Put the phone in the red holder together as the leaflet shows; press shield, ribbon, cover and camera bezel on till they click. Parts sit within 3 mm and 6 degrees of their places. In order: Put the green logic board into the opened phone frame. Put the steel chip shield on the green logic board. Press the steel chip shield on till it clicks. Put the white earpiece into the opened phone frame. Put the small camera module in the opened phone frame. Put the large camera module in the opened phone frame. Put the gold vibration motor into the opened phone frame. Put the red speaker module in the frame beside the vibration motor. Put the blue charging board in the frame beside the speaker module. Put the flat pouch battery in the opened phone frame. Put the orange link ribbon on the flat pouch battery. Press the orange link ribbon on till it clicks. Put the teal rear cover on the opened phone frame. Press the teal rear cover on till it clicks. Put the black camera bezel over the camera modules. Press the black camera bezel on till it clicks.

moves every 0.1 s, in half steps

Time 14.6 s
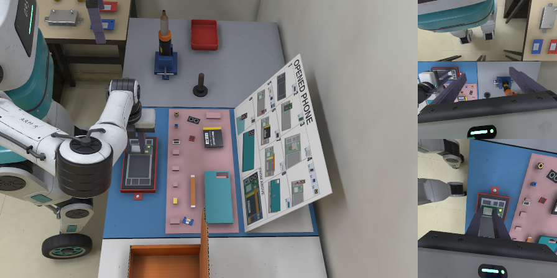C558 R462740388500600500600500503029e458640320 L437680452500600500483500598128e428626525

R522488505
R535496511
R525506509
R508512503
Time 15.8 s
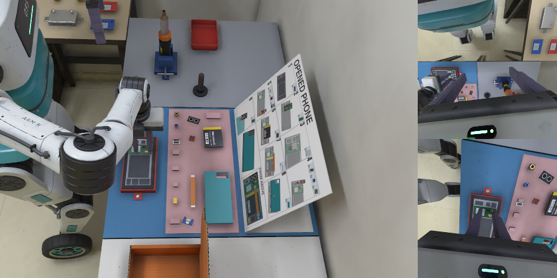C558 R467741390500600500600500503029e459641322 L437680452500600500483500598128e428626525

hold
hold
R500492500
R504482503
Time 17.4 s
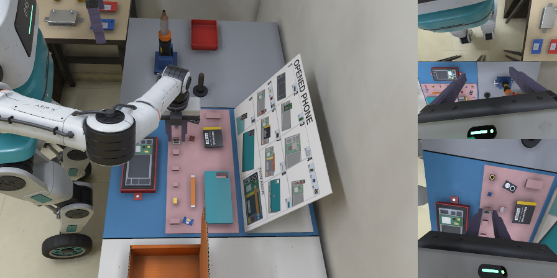C558 R491743401500600500600500503029e466644337 L437680452500600500483500598128e428626525

R500524500
R500514500
hold
hold
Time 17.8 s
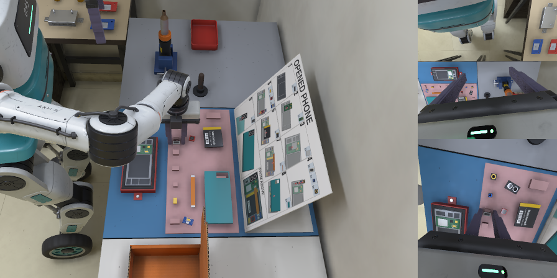C558 R491746401500600500600500505029e466646338 L437680452500600500483500598128e428626525

hold
R500500498500500500485
hold
R500500500
hold
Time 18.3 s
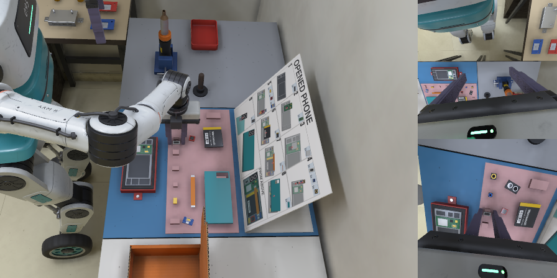C558 R491746400500600500600500505022e466646338 L437680452500600500483500598128e428626525

hold
hold
R500490500
R500472500
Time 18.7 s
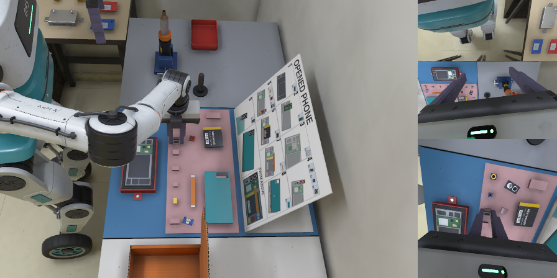C558 R491745400500600500600500505021e466645338 L437680452500600500483500598128e428626525

R490462499
R470462496
R446468493500502500500
R427478490
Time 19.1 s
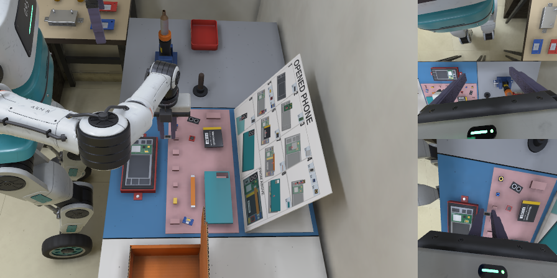C558 R482737400501600501600499504021e464640333 L437680452500600500483500598128e428626525

R415488489
R411496490e492486487
R418504491500502502500e495492493
R433512491e497500494
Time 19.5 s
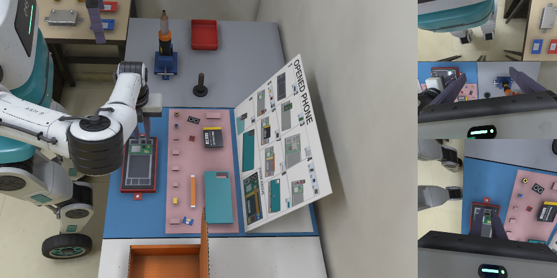C558 R464737398501600500600499503021e462637329 L437680452500600500483500598128e428626525

R452518494
R478520497
R496516499
hold
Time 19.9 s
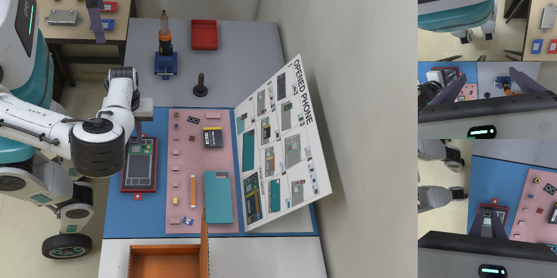C558 R460740397500600500600500503021e462639329 L437680452500600500483500598128e428626525

hold
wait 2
R500502500
hold
R500504500
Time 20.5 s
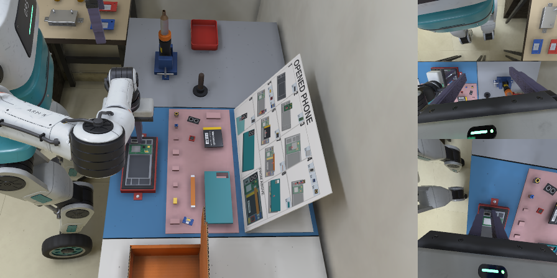C558 R460740397500600501600500503021e462640329 L437680452500600500483500598128e428626525

R500506500
R500506500
R500504500
hold
hold
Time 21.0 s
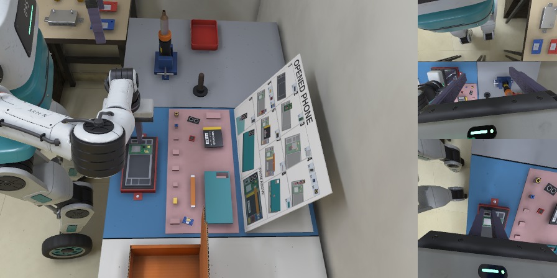C558 R460741397500600500600500503021e462640329 L437680452500600500483500598128e428626525

hold
hold
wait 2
R498500502
hold
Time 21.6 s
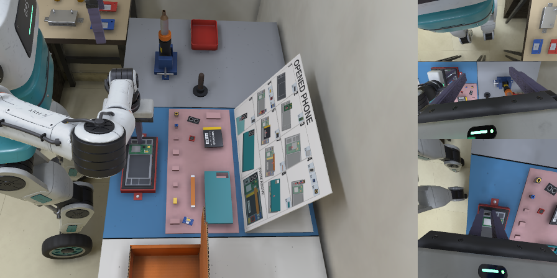C558 R460741397500600500600500503021e462640329 L437680452500600500483500598128e428626525

hold
R500500502500500500500
R500500500500500500510
R500500500500500500505
hold
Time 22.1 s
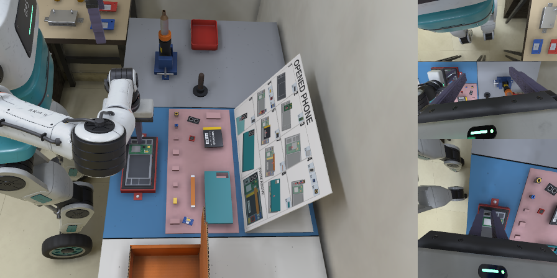C558 R460741397500600500600500503021e462640330 L437680452500600500483500598128e428626525

hold
hold
hold
R500498500
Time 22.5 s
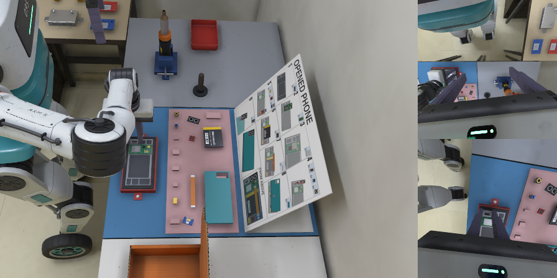C558 R460741397500600500600500503026e462640330 L437680452500600500483500598128e428626525

R500488500
R502478502500504500500
R513480508500520500500
R524484513500540500500
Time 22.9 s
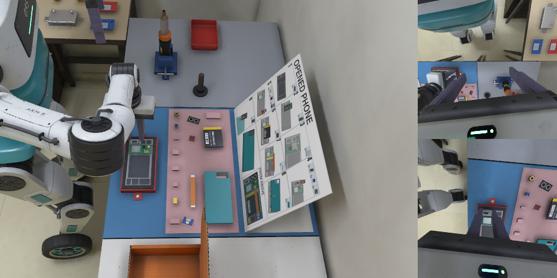C558 R462738398500600500600500492026e462639329 L437680452500600500483500598128e428626525

R538490519500556500500
R543494524500564500500e509496523
R547496524500568500500
R549498525500570500500
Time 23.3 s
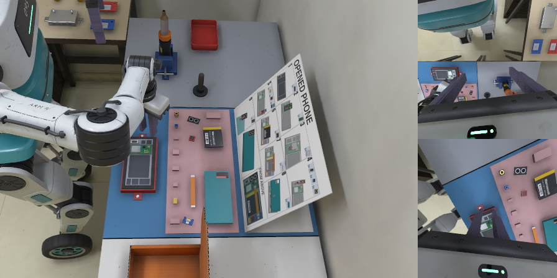C558 R470736402500600500587500451026e464638334 L437680452500600500483500598128e428626525

R547500524500570500500
R547502526500568500500
R547504526500568498500
R547504526500568498500e508500531
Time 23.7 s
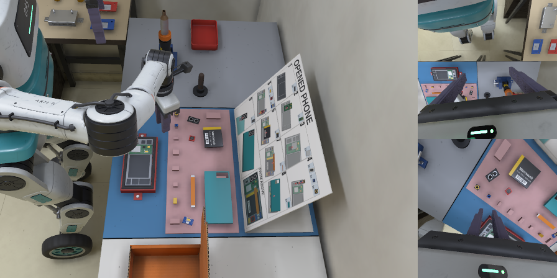C558 R482737409500600500544500410026e466640340 L437680452500600500483500598128e428626525

R545508524500568498500
R545512524500564498500
R538518521500546500500
R530520516500528500500
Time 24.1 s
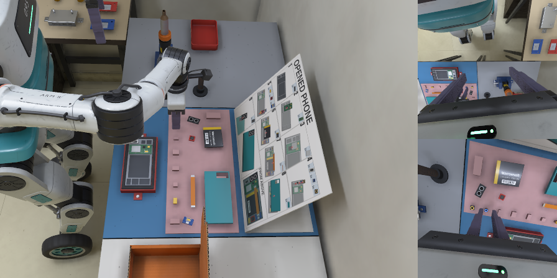C558 R491740413499600500505500400026e468643348 L437680452500600500483500598128e428626525

R515514508
R506504503
R502500500500500498500
hold
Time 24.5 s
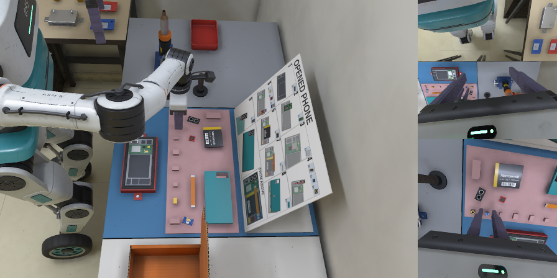C558 R492741414500600500501500400026e468644350 L437680452500600500483500598128e428626525

hold
R498506500500490500492
R498510500502482500500
R500514500500486500500
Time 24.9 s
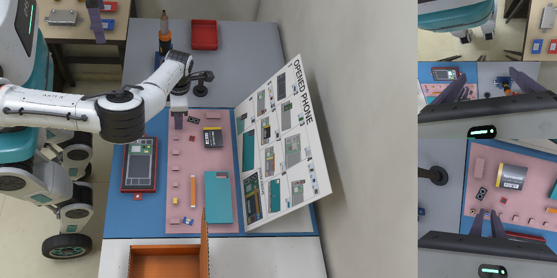C558 R492742414500600500509500400018e468645349 L437680452500600500483500598128e428626525

R500514500
hold
R500502500
hold
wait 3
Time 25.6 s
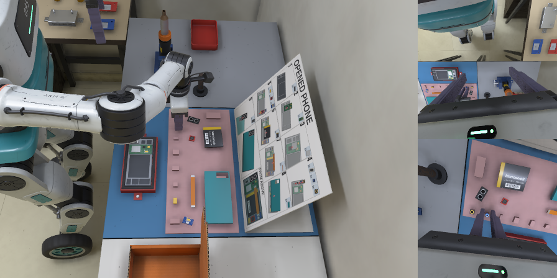C558 R492744414500600500511500401018e468646350 L437680452500600500483500598128e428626525

R500500500502500500489
hold
R500500500500500500500
hold
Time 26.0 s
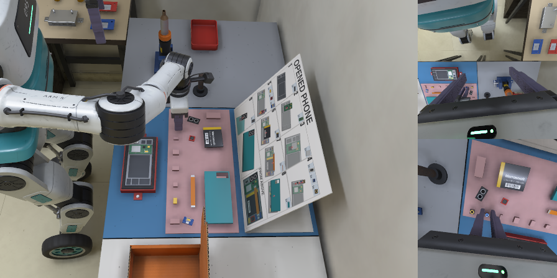C558 R492744414500600500511500401011e468646350 L437680452500600500483500598128e428626525

hold
hold
R500494500
R500482500
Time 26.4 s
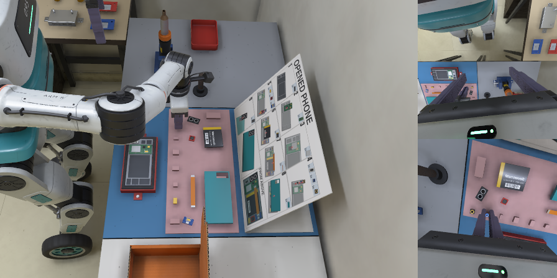C558 R492743414500600500511500401010e468646350 L437680452500600500483500598128e428626525

R487472490500502500500
R465464473500504500500
R440468454500506500500
R418480437500508502500
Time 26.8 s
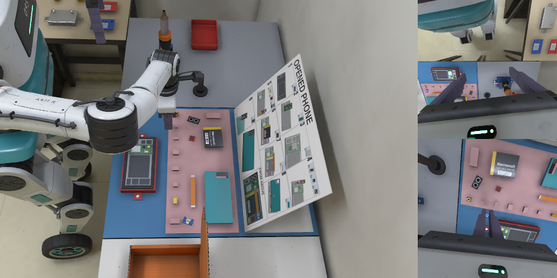C558 R482736407501600501507501400010e466640341 L437680452500600500483500598128e428626525

R412496434500508502500e476480434
R423512441498506502500e479486445
R447518461
R476520483
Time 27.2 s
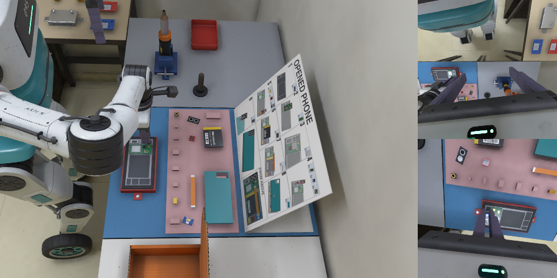C558 R468738396501600500503500400010e462637329 L437680452500600500483500598128e428626525

R495516495
hold
hold
hold
R500502500
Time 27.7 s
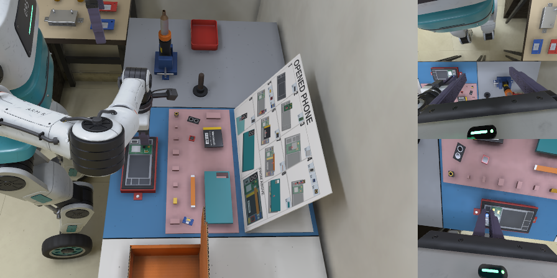C558 R468740396500600500503500400010e462639329 L437680452500600500483500598128e428626525

R500502500500502500500
R500504500
R500504500
R500504500
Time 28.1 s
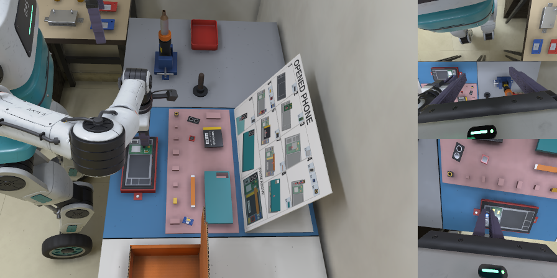C558 R468741396500600500503500400010e462639329 L437680452500600500483500598128e428626525

R500506500
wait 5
R498502500
hold
hold
R498502500500500500510
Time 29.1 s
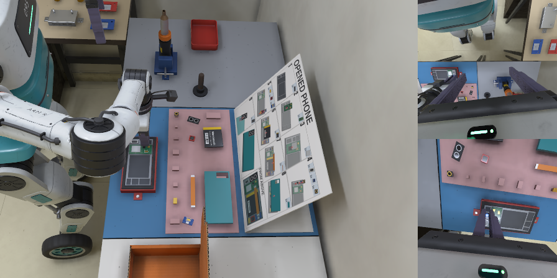C558 R468741396500600500502500400010e462639330 L437680452500600500483500598128e428626525

R498502500500500500505
hold
hold
R500494500
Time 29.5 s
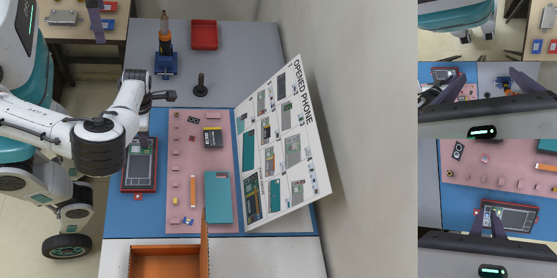C558 R468741396500600500502500400015e462639330 L437680452500600500483500598128e428626525

R500484500
R510478513
R528478536
R542484560
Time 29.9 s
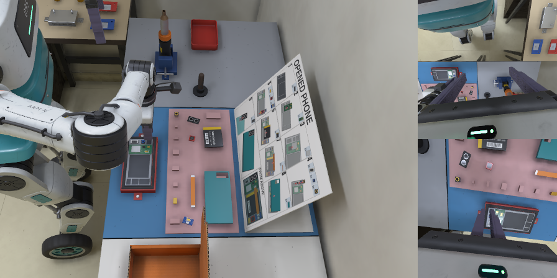C558 R472737401500600500502500400015e463638332 L437680452500600500483500598128e428626525

R554492578500502500500
R559500585
R561508587
R552516576
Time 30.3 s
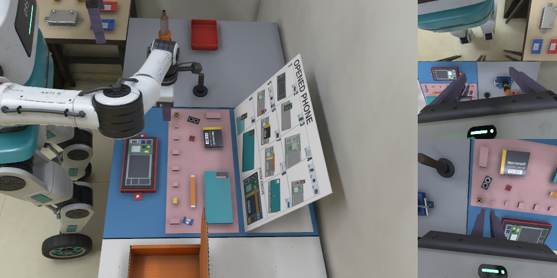C558 R484738420499600500502500400015e468641350 L437680452500600500483500598128e428626525

R537524553
R522522529502502498500
R509512511
hold
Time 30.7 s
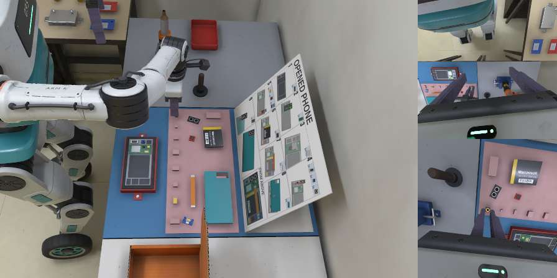C558 R488741425500600500501500400015e469646358 L437680452500600500483500598128e428626525

hold
hold
R508502499500494500506
R516504498500490500500
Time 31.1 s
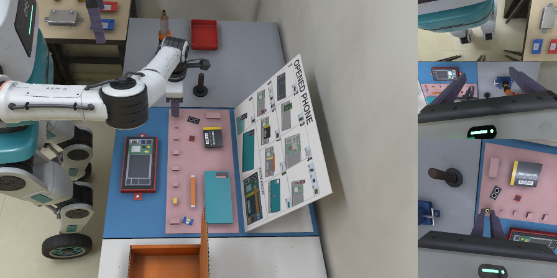C558 R490741425500600500504500400015e469646358 L437680452500600500483500598128e428626525

R510504499500492500500
hold
R500504500
R500506500
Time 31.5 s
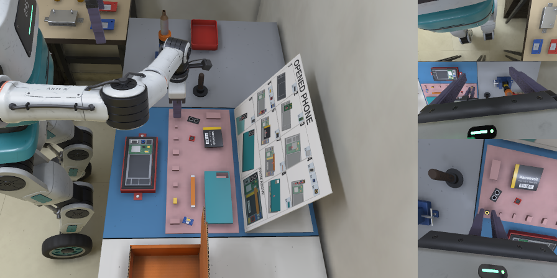C558 R490742425500600500506500400021e469646358 L437680452500600500483500598128e428626525

R500512500
R500514500
hold
hold
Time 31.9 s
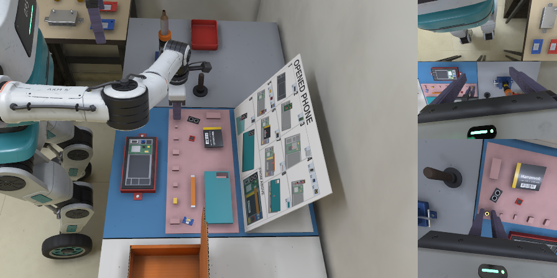C558 R490744425500600500506500400021e469648359 L437680452500600500483500598128e428626525

hold
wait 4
R502500500500500500488
hold
hold
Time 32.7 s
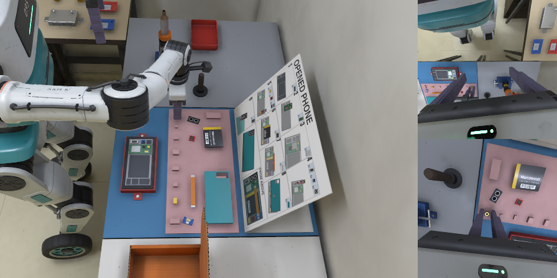C558 R491744425500600500506500400014e469648359 L437680452500600500483500598128e428626525

hold
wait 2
R500494500500500500496
R500482500500500500504e500482502
R493472491
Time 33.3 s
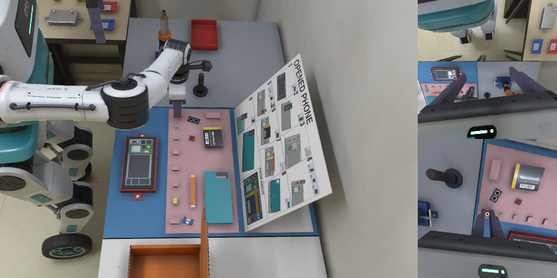C558 R491742425500600500506500400013e469646359 L437680452500600500483500598128e428626525

R479466473
R466470449500502500500
R455480429500504502500
R446490418
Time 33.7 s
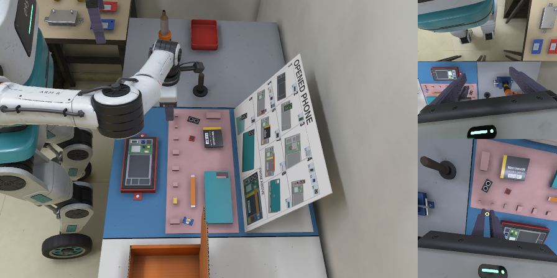C558 R484736415501600501505501400013e467640347 L437680452500600500483500598128e428626525

R445496416498502502500
R450504423
R456514436498502502500
R471518458
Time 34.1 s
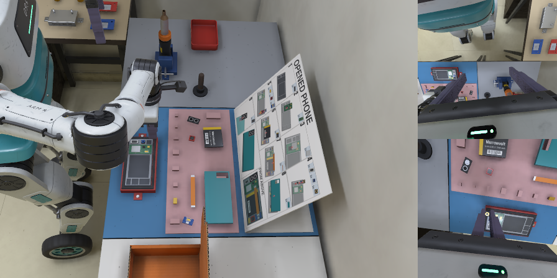C558 R473737399500600500503500400013e463638331 L437680452500600500483500598128e428626525

R488520480
R499514496
R500506500
hold
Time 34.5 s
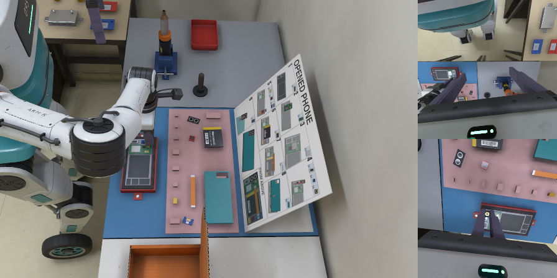C558 R471740396500600500503500400013e462639329 L437680452500600500483500598128e428626525

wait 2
R500502500
R498504500
R498504500
R500504500
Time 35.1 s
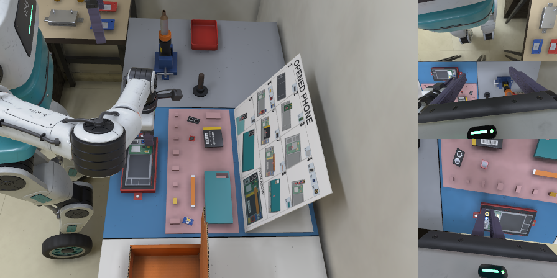C558 R471740396500600500503500400013e462640329 L437680452500600500483500598128e428626525

R500506500
R500506500
hold
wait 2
R502504500
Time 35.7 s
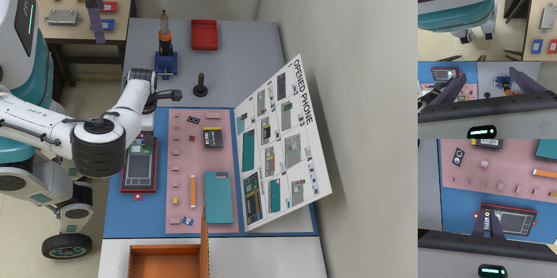C558 R471741396500600500503500400013e462640330 L437680452500600500483500598128e428626525

R502504498
hold
hold
R504504499
hold
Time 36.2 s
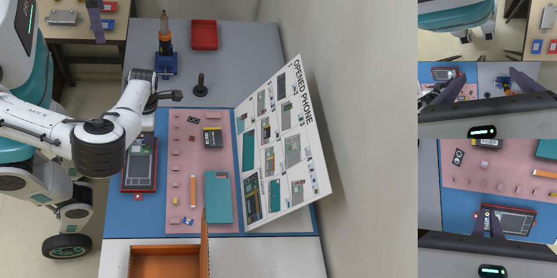C558 R471741396500600500503500400013e462640329 L437680452500600500483500598128e428626525

hold
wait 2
R500500502
hold
R498500500
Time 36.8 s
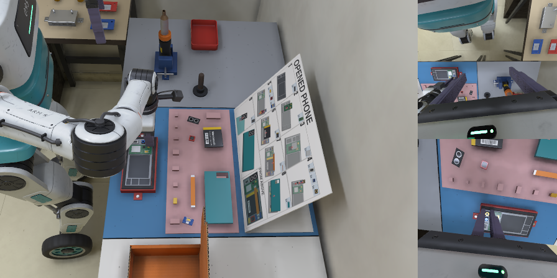C558 R471741396500600500503500400013e462640330 L437680452500600500483500598128e428626525

hold
R500500498
hold
R502500498
hold
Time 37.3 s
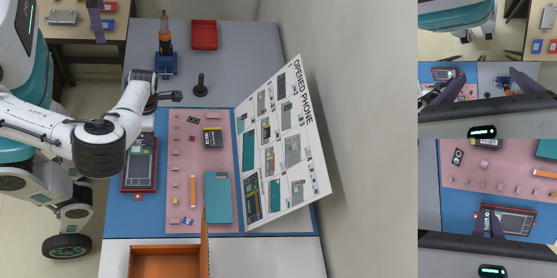C558 R471741396500600500503500400013e462640329 L437680452500600500483500598128e428626525

hold
hold
R500500500
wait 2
R500500500500500500510
R500500500500500500505
hold
